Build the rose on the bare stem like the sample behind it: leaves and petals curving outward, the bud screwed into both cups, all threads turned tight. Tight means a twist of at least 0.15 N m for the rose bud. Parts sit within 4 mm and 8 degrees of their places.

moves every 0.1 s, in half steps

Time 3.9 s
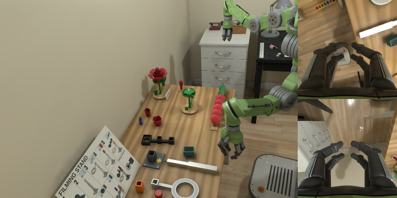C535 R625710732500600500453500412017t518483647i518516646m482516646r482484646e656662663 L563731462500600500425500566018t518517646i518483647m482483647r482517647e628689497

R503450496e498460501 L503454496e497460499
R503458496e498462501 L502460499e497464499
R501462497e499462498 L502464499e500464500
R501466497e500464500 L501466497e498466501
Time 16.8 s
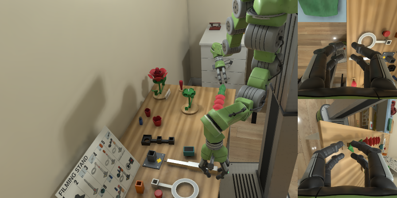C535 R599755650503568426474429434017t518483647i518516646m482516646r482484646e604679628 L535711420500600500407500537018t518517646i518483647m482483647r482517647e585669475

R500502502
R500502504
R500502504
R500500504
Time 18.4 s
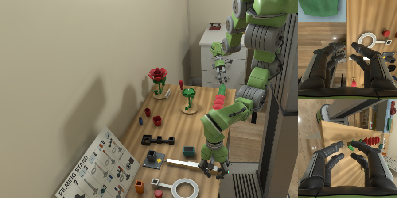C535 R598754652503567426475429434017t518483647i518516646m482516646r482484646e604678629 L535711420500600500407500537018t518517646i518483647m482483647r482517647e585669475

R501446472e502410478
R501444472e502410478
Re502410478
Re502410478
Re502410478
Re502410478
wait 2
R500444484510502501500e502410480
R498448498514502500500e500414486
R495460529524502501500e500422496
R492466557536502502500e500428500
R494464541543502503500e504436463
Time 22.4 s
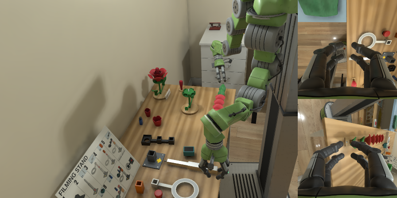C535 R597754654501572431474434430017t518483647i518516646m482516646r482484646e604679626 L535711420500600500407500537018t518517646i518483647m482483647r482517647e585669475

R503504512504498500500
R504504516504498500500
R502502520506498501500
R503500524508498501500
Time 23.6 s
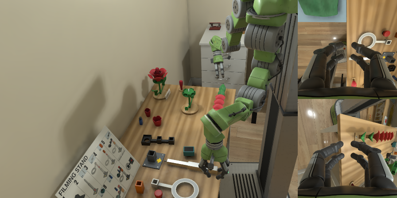C535 R597753666501581441475443422017t518483647i518516646m482516646r482484646e604677631 L535711420500600500407500537018t518517646i518483647m482483647r482517647e585669475

Re500448504
R502496498506500501500e501446506
Re501446506
Re501446506
Re501446506
R502490498 L502496498
hold
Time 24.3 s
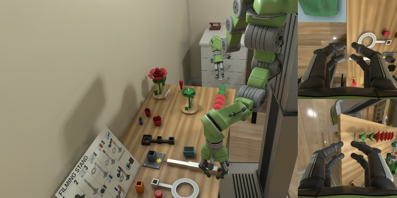C535 R597752666501582442475444421017t518483647i518516646m482516646r482484646e604678629 L535711420500600500407500537018t518517646i518483647m482483647r482517647e585669475

L502498498
hold
hold
hold
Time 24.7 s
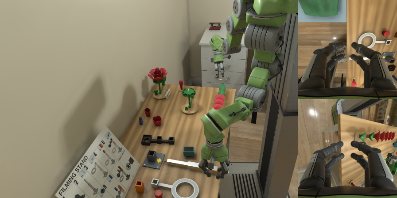C535 R597751666501582443475445420017t518483647i518516646m482516646r482484646e605678628 L535710420500600500407500537018t518517646i518483647m482483647r482517647e585668475

hold
R500494502504500500500
R501490508510500501500
R500484514518500502500
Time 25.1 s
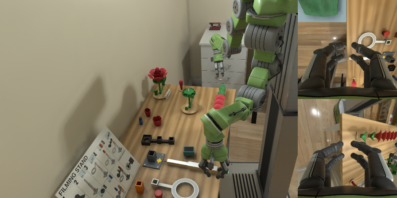C535 R597750667501585447475449418017t518483647i518516646m482516646r482484646e605679626 L535710420500600500407500537018t518517646i518483647m482483647r482517647e585668475

R500476520525500503500
R499468528530500503500
R499464530534500502500
R499458526535500504500
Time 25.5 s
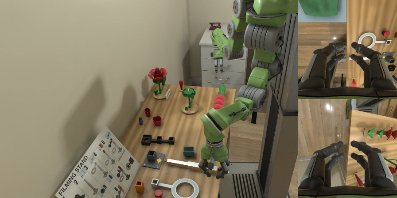C535 R596744674499595468476469408017t518483647i518516646m482516646r482484646e605683619 L535710420500600500407500537018t518517646i518483647m482483647r482517647e585668475

R500452522535500504500
R500444518537500504500
R502438514537500504500
R501434508535500504500
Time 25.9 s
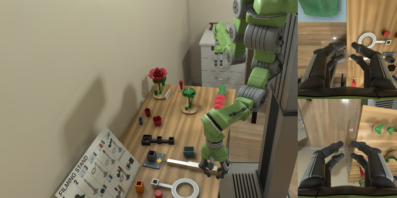C535 R596732678496600494477494403017t518483647i518516646m482516646r482484646e607687609 L535710420500600500407500537018t518517646i518483647m482483647r482517647e585668475

R502432504535500504500
R502426498535500504500
R503420492535502504500
R503416488535502504500
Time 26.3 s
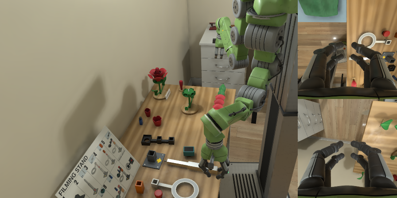C535 R596716678493598520476518405017t518483647i518516646m482516646r482484646e608690599 L535710420500600500407500537018t518517646i518483647m482483647r482517647e585668475

R504414483535500504500
R505412471534500502500
R506412461532500503500e506496441
R507418455526500503500e506490441
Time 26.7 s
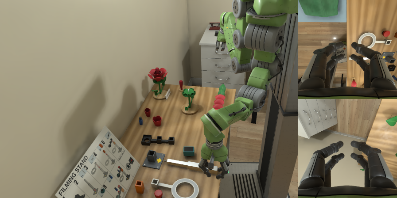C535 R597697673491590543475540412017t518483647i518516646m482516646r482484646e609690588 L535710420500600500407500537018t518517646i518483647m482483647r482517647e585668475

R507426455523500504500e506486445
R506448465516500502500
R504470479510500501500
R501488494
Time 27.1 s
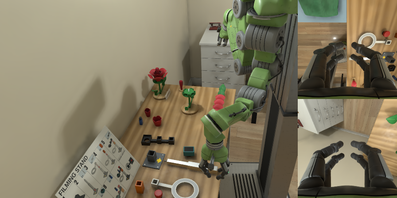C535 R598687666490584553475550417017t518483647i518516646m482516646r482484646e610688579 L535711420500600500407500537018t518517646i518483647m482483647r482517647e585668475

hold
hold
hold
hold
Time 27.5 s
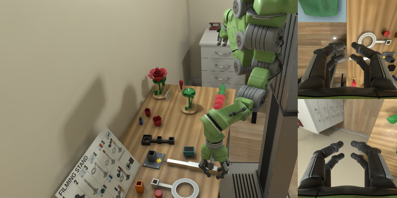C535 R598687667490584553475549417017t518483647i518516646m482516646r482484646e610688579 L535710420500600500407500537018t518517646i518483647m482483647r482517647e585668475

hold
hold
hold
R500504502
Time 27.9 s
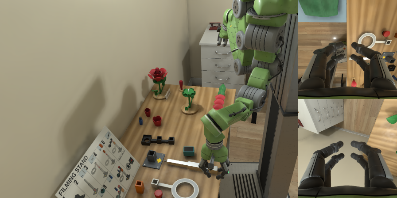C535 R598687666490584553475549417017t518483647i518516646m482516646r482484646e610688579 L535711420500600500407500537018t518517646i518483647m482483647r482517647e585668475

R500506504
hold
R502502500
hold
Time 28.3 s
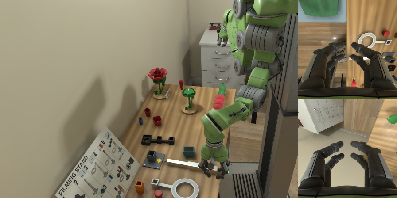C535 R597688667490584553475549417017t518483647i518516646m482516646r482484646e610689579 L535710420500600500407500537018t518517646i518483647m482483647r482517647e585668475

hold
R502508500496500500500
R502520500492500499500e500494500
R502540502482500498500e500488502
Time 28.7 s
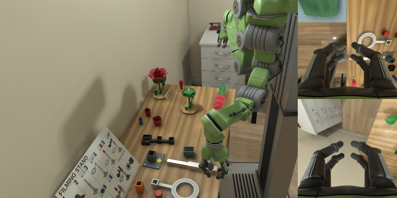C535 R598691667491587549475546415017t518483647i518516646m482516646r482484646e610688579 L535710420500600500407500537018t518517646i518483647m482483647r482517647e585668475

R502558500474500497500e499486508
R504570498469500495500
R504576498467500495500
R504578498463500496500
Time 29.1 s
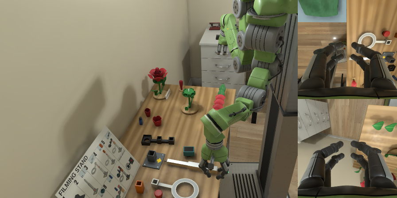C535 R598706665493596528476525406017t518483647i518516646m482516646r482484646e609686582 L535711420500600500407500537018t518517646i518483647m482483647r482517647e585668475

R503576494463500496500
R502570486463500496500
R504564477463500496500
R505558473465500496500e498478518
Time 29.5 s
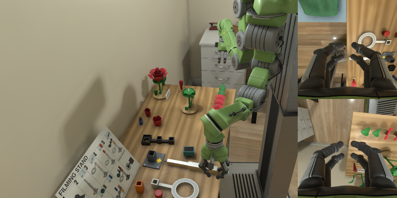C535 R599721661496600501476500403017t518483647i518516646m482516646r482484646e609685588 L535710420500600500407500537018t518517646i518483647m482483647r482517647e585668475

R505558471465500496500e498472516
R503556470464500498500e498472522
R501556472464500498500e497476532
R502554480464500498500e496478541
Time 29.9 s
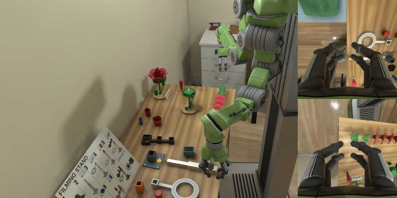C535 R599733655498597474476475406017t518483647i518516646m482516646r482484646e608679594 L535711420500600500407500537018t518517646i518483647m482483647r482517647e585668475

R502552486463500496500e493480551
R501548490465500496500e492480559
R499548488466500498500e493482563
R499548488466500498500e491484569
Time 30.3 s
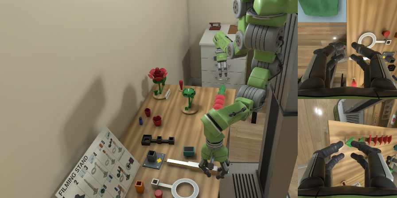C535 R599743651500586449475451416017t518483647i518516646m482516646r482484646e607675606 L535710420500600500407500537018t518517646i518483647m482483647r482517647e585668475

R499546488466500498500e492486575
R499542490468500497500e492486575
R499538492472500497500
R501528494480500498500
